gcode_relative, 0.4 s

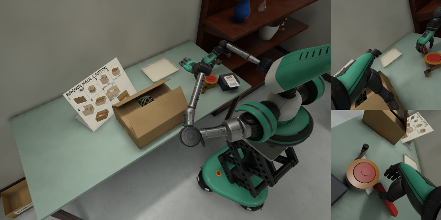R 638 -96 81, 0 0 -100, 14 99 0, 51, tips 15 14 124, 21 80 125, 4 80 125, -13 80 121, -28 83 109. L 499 204 305, 19 -17 -97, -96 16 -21, 96, tips 14 36 107, 21 -130 107, 4 -130 108, -13 -131 104, -30 -124 84. Base. Camera -121 836 1104, 49 -35 -80, -57 -82 1

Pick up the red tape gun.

T1 G91 G1 X0.7 Y0.8 Z-29.2 A0.0 B0.0 C0.0 S48.3
T1 M100 (thumb) -0.1 1.6 0.0
T1 M100 (index) 0.0 -1.9 0.0
T1 M100 (middle) 0.0 -1.7 0.0
T1 M100 (ring) 0.0 -1.1 0.0
T1 M100 (little) 0.0 -1.4 0.0
